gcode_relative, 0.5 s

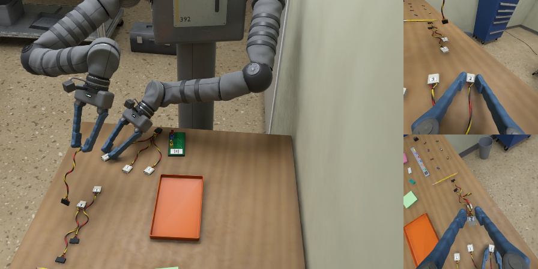R 531 -380 185, 44 -33 -84, -59 -80 0, 21. L 375 -329 19, 50 -69 -53, -81 -59 0, 22. Camera 1490 -183 971, -77 11 -63, 13 99 1

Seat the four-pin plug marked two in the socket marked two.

T1 G91 G1 X-0.1 Y0.0 Z0.0 A0.0 B0.0 C0.0 S12.4
T2 G91 G1 X-0.4 Y0.1 Z0.0 A0.0 B0.0 C0.0 S13.0
